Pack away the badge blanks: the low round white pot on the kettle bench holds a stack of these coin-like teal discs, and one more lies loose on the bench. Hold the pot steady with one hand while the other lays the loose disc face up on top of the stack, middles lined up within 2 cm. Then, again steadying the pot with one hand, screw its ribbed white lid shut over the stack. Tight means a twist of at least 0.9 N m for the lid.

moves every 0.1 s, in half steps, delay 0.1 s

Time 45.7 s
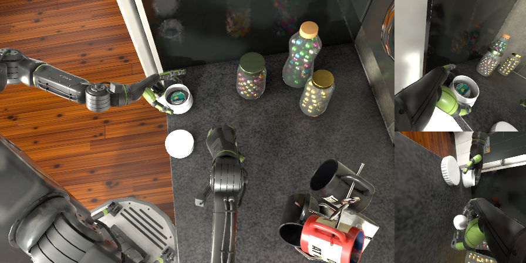C563 R504727352550576542437498578024t517520606i517574607m506545563r489543556l478542551e485702242 L461730390579553470460508409092t515493625i525366607m506405625r490459558l479460553e341703408

R519502536519488474500
R520504534520492476500
R519506528518496480500
R514506524515498481500e485524510
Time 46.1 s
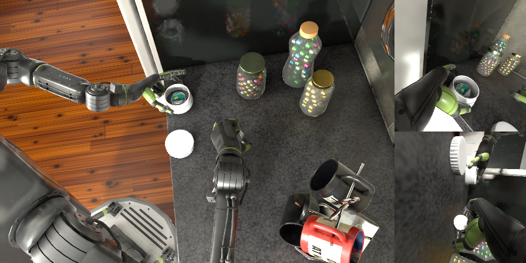C563 R509728360559559555432500574024t517520606i517574607m506545563r489543556l478542551e483706244 L461730390579553470460508409092t516493625i525366607m506405625r490459558l479460553e341703408

R509504516512498486500e486520509
R506502510507500492500
R503500504504500497500
hold
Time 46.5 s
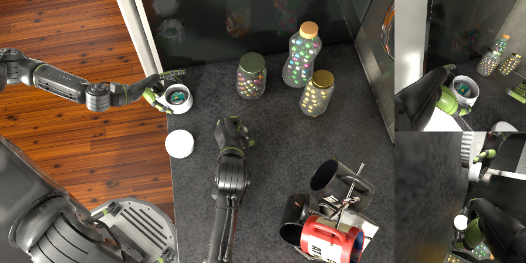C563 R511729363562552558432500573024t517520606i517574607m506545563r489543556l478542551e481709246 L461730390579553470460508409092t515493625i525366607m506405625r490459558l479460553e341703408

R498498499501500498500
hold
hold
hold
